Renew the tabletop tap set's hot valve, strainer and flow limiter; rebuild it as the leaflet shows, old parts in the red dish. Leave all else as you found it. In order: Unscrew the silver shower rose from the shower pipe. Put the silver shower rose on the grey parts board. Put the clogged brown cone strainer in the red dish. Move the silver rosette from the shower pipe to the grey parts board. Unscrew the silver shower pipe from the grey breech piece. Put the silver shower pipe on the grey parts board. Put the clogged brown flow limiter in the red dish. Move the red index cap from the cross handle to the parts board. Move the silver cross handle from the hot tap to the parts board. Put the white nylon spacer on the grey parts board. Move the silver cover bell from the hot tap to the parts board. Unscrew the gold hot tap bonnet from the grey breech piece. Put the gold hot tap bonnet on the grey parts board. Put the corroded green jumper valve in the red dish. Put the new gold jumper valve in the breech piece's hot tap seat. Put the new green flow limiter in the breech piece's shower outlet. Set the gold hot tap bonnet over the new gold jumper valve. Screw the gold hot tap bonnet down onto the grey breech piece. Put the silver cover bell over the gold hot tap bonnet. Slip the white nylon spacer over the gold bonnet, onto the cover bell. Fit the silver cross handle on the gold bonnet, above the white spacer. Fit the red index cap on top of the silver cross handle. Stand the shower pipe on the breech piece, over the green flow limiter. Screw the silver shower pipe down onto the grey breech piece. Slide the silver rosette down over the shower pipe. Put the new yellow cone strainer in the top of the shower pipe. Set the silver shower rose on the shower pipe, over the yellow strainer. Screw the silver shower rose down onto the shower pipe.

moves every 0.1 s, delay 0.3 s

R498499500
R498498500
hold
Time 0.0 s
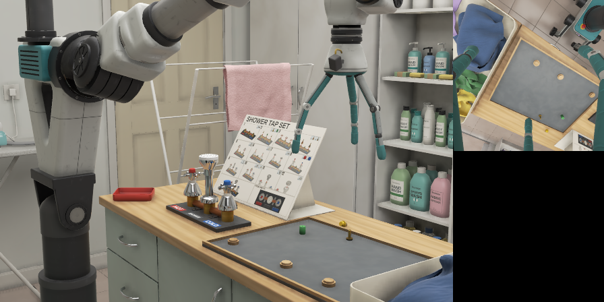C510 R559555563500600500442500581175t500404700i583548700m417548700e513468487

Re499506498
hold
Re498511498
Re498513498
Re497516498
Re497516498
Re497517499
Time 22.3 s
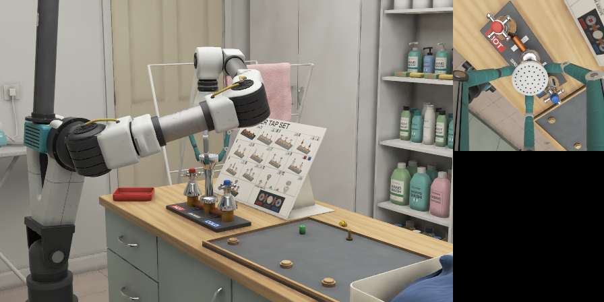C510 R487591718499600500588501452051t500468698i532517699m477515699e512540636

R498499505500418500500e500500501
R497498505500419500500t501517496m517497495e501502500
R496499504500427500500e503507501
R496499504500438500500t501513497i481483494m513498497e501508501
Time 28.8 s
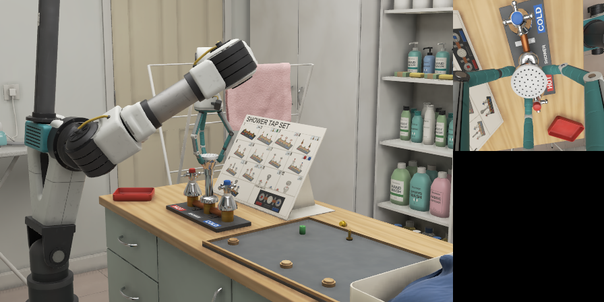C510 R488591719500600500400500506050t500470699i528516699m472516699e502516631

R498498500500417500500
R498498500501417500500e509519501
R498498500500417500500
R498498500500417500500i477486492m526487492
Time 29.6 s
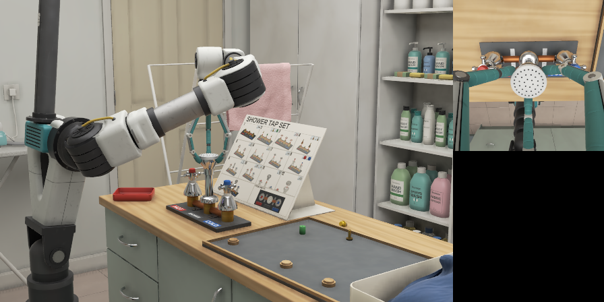C510 R488591719500600500515500401050t500469699i527516699m472516699e508527633

R499498500500417500500e505515504
R499498500500417500500
R499498500500417500500
R499498500500416500500e504513503
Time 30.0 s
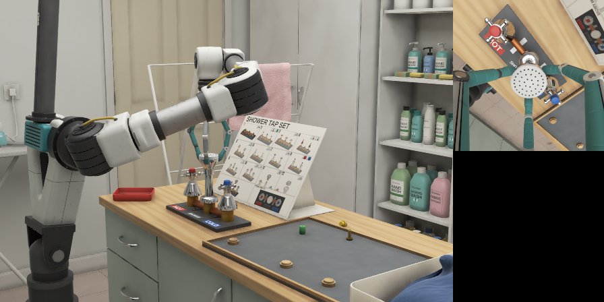C510 R488591719499600500586501449050t500469699i528515699m472516699e510532634

R499498500500416500500
R499498500500418500500
R499498500500426500500
R499498500500438500500t500514497i482490495m519490495
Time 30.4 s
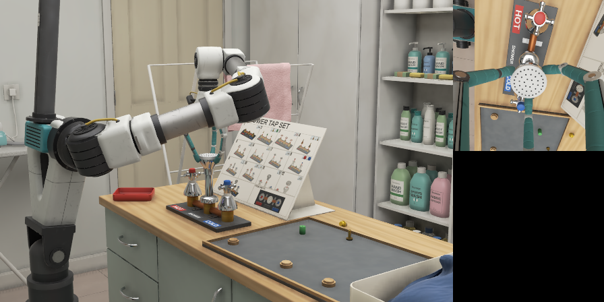C510 R488591719499600500594501535050t500469699i528515699m473516699e511537636

R499498501500458500500t500505499i494496499m506496499
Rt500499500i500501500m499500500
R499498501500490500500t500499500i501501500m499500500
Rt500499500i501501500m498501500e500498498
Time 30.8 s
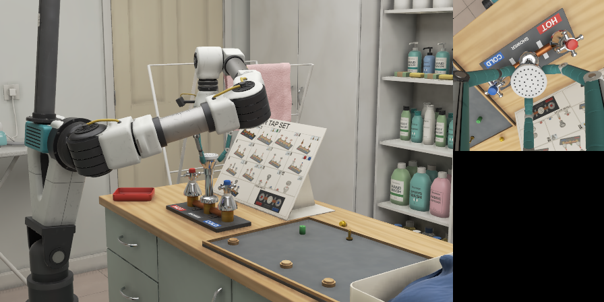C510 R488591719500600500542500591051t500469699i528515699m473516699e512541637

Rt500498500i501501500m498502500
Rt500495500i504502500m496503500
Rt500494500i504502500
Rt500496500i503502500
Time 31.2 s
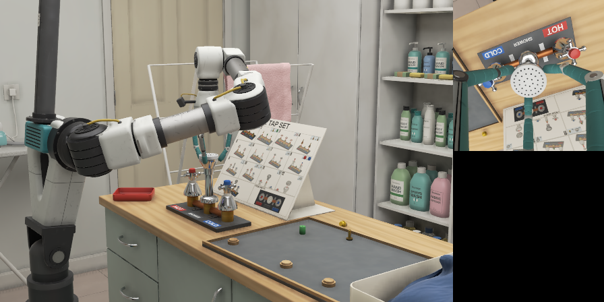C510 R488590719500600500529500596056t500466699i530517699m470517699e512542638

R498499500500504500500m499501500
R498499500500521500500m499500500
R498499500500541500500m499500500
R498499500500559500500
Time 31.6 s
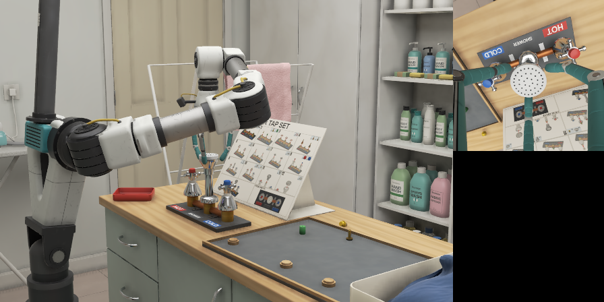C510 R488590719500600500529500596065t500461699i534519699m467519699e512541638

R498499500500569500500e497489494
R498499500500574500500
R499499500500576500500
R499499500500576500500
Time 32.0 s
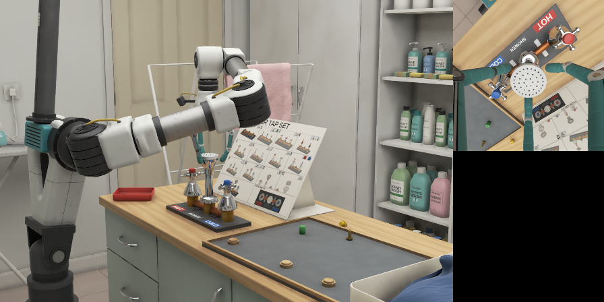C510 R488590719500600500559500581065t500461699i534519699m466519699e512540637

R499498501500577500500e497489494
R498499500499577500500
R498498500500577500500
R498499500500577500500e495486494
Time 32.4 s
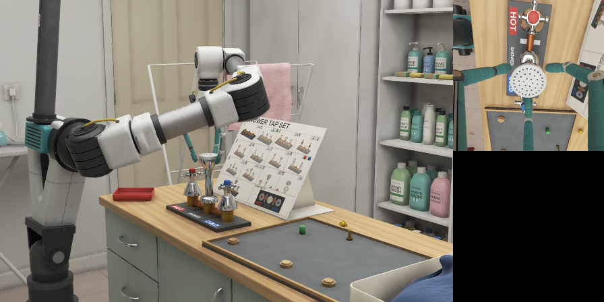C510 R488590719499600500599501514066t500461699i534519699m466519699e511536636

R499499500500577500500
R499499500500577500500
R498499500500577500500
R498499500500577500500e494486496
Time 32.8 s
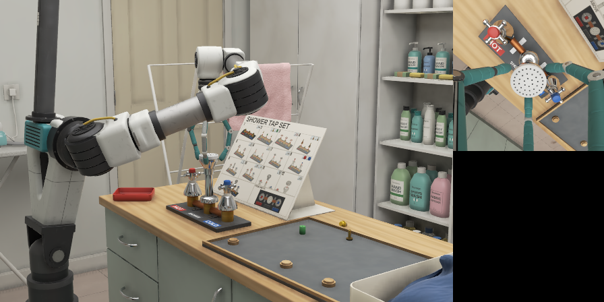C510 R488590719499600500570501429066t500461699i534519699m466519699e510532634

R498499500500576500500
R498499500500576500500
R498499500499577500500e492483496
R498499500499577500500
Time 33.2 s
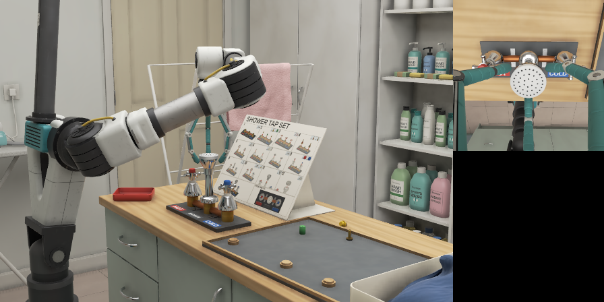C510 R488590719499600501505501400066t500461699i534519699m466519699e508528633

R499498501499577500500
R498499501500577500500
R499499500500577499500e490482496
R499499500500577500500
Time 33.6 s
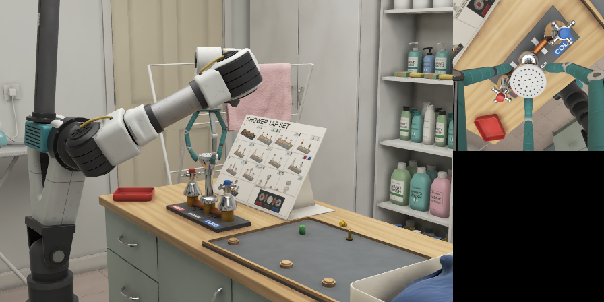C510 R488590719500600500423500436066t500461699i534519699m466519699e505522632

R498499500500574500500t500502500i498499500m502499500
R498498501500560500500t500504500i496498500m504498500
R499499500500543500500m504498500
R499499501500524500500t500504500i496498500m504498500
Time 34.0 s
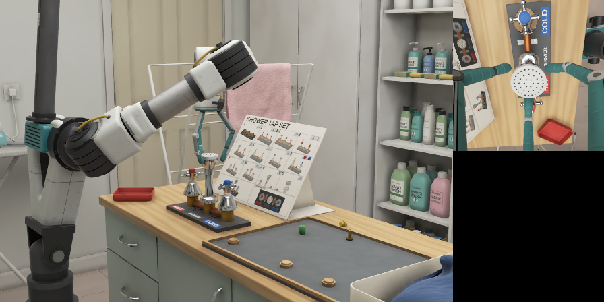C510 R488590719500600500401500513065t500461699i534519699m466519699e502517631

Rt500504500i496498500m504498500
Rt500504501i500500501m504497500
Rt500502500i496498499m504497499
R498499500t500509498i485492496m513492497
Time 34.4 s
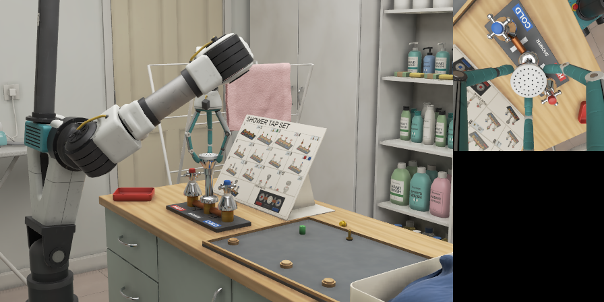C510 R488590719500600500417500556056t500465699i530517699m470517699e500513631

Rt500517495i476486492m522487493
R498499500500498500500t500519495i475485492m524486492
R498499500500485500500m525487492
R498498500500468500500e505507499
R498498500500448500500
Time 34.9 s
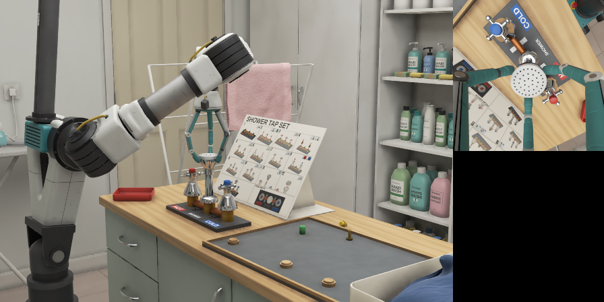C510 R488590719500600500418500557052t500468699i528517699m472516699e500513631

R498498500500433500500
R498498500500423500500
R498498500500419499500e511520501
R498498500500417499500
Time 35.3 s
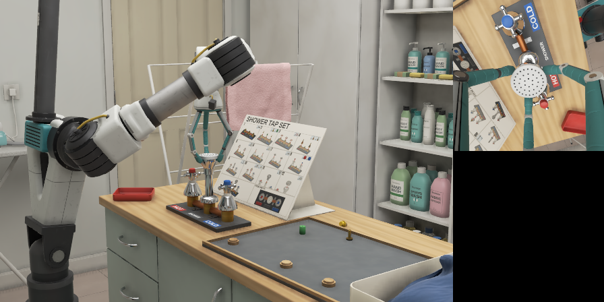C510 R488590719500600500406500534052t500468699i528517699m472516699e501514631

R498498500500417500500
R499498500500417500500e510520501
R499498500500417500500
R499498500501417500500
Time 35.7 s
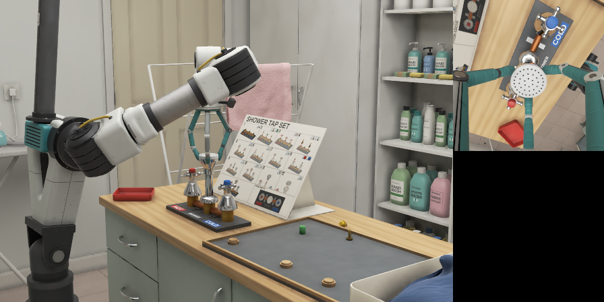C510 R488590719500600500418500443052t500468699i528516699m473516699e504520632

R499498500501417500500e508518501
R499498500500417500500
R499498500500417499500
R499499500500417499500e506515502
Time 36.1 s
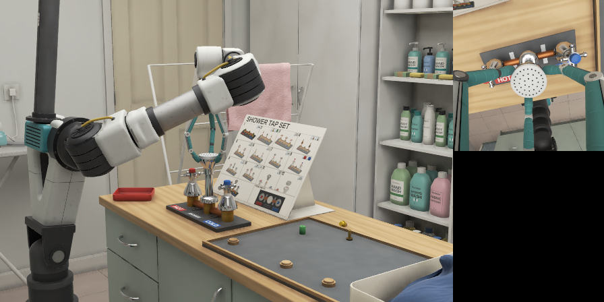C510 R488590719499600500492500400052t500468699i528517699m472516699e507526633

R499499500500417500500
R499498500500417500500
R499498500500417500500i477485493m525488493
R499498500500417500500e505515502
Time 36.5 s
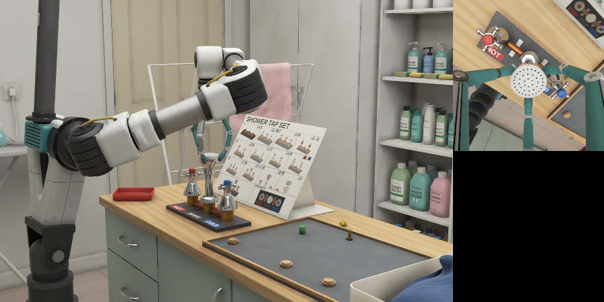C510 R488590719500600500565500424051t500468699i528516699m472516699e509531634

R499498500500417500500
R499499501500416500500
R498498501500418500500e503512504
R498499501500426500500
